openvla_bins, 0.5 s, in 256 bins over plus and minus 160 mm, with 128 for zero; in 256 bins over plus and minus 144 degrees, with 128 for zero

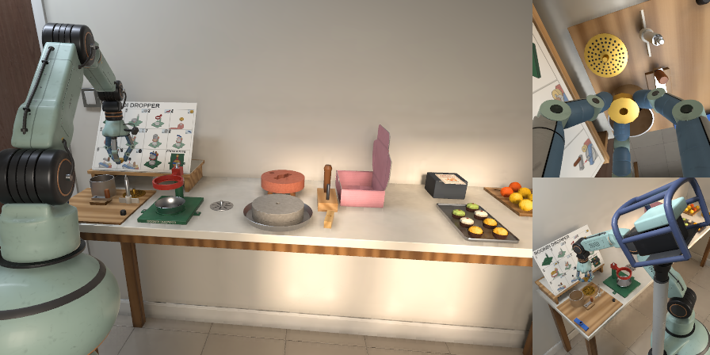R -555 -71 1320, -1 94 33, -78 20 -59, 24, tips 0 -18 146, 19 11 147, -17 10 146. Base. Camera 525, 0 -95 -33

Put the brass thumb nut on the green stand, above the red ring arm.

219 120 106 128 125 127 16 128 128 128 128 128 128 128 128 128 128 128 128
